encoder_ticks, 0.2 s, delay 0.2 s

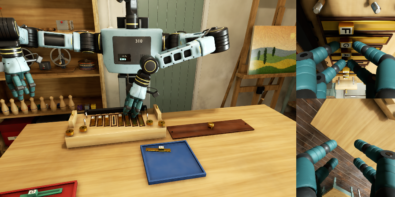R joints 111 72 -99 98 98 -99 -25, 460 -383 192, 0 0 -100, 62 78 0, 27, tips 19 -22 131, 19 22 131, -19 22 131, -19 -22 131. L joints 102 33 -110 117 -87 51 90, 394 -7 78, 5 -37 -93, 99 14 0, 21, tips 19 19 130, 19 -18 131, -19 -7 131, -19 10 131. Torso joints 637. Base. Camera 1083 46 442, -92 4 -40, 4 100 1
3310,2867,917,3160,3162,919,1759,27,19,-22,131,19,22,131,-19,22,131,-19,-22,131,3210,2420,797,3381,1059,2633,3076,21,19,19,130,19,-18,131,-19,-7,131,-19,10,131,637,0,0,2048

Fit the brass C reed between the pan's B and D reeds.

3310,2867,917,3160,3162,919,1759,27,19,-22,131,19,22,131,-19,22,131,-19,-22,132,3250,2428,814,3389,1106,2656,3072,28,19,22,131,19,-22,131,-19,-22,131,-19,22,131,636,0,0,2048
